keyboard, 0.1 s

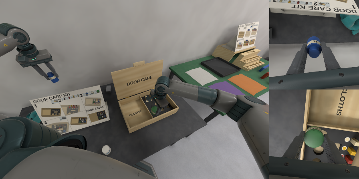R 147 613 352, 0 100 0, -39 0 92, 52. L -529 403 473, -8 99 12, -86 -1 -52, 39. Base. Head 22 48. Camera 749, 0 75 67, 100 0 0

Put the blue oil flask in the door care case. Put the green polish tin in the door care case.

R> d4 f1 w10 x5 L> d20 s1 e1 x5
